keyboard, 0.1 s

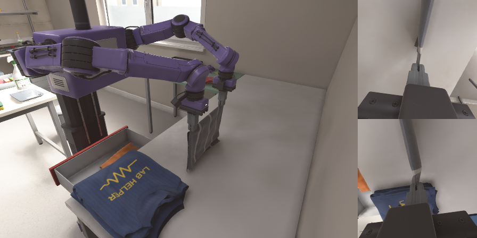R 54 410 643, 0 100 1, 81 1 -58, 3. L 205 410 857, -1 100 0, -81 -1 58, 3. Base. Camera 1416, 0 50 86, 100 0 0

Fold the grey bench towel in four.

R> d6 r2 s4 x1 L> d6 r3 s4 z2
